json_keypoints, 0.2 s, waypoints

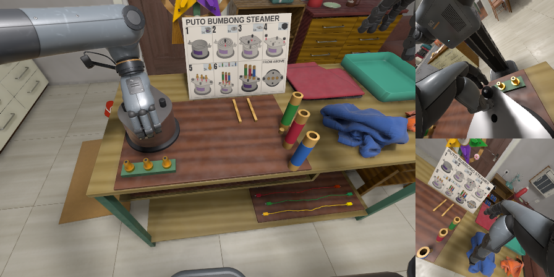R 495 -381 1162, 0 0 -100, 100 0 0, 96, tips 17 -13 122, 29 106 123, 6 107 125, -18 107 121. L 495 148 944, 0 0 -100, 94 34 0, 38, tips 17 -20 124, 26 -74 124, 6 -74 125, -15 -74 121. Camera 127 -5 1327, 64 -4 -77, -6 -100 0
{"right": {"points": [494.5, -381.5, 1281.9, 436.5, -381.4, 1161.9, 552.5, -381.4, 1161.9], "thumb": [16.8, -12.7, 121.9], "index": [29.1, 106.0, 123.5], "middle": [5.6, 107.0, 124.6], "ring": [-18.0, 106.8, 121.1]}, "left": {"points": [495.1, 147.8, 1064.3, 522.3, 157.3, 944.3, 467.9, 137.9, 944.3], "thumb": [16.7, -20.0, 123.6], "index": [26.0, -74.1, 124.4], "middle": [5.6, -74.4, 124.7], "ring": [-15.0, -74.2, 121.1]}}

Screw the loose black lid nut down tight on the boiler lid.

{"right": {"points": [494.5, -381.6, 1281.9, 436.5, -381.5, 1161.9, 552.5, -381.5, 1161.9]}, "left": {"points": [496.4, 150.6, 1066.2, 520.8, 159.1, 946.2, 472.2, 141.8, 946.2], "thumb": [16.7, -25.0, 122.6], "index": [26.0, -72.1, 124.4], "middle": [5.6, -72.4, 123.7], "ring": [-15.0, -69.2, 121.1]}}
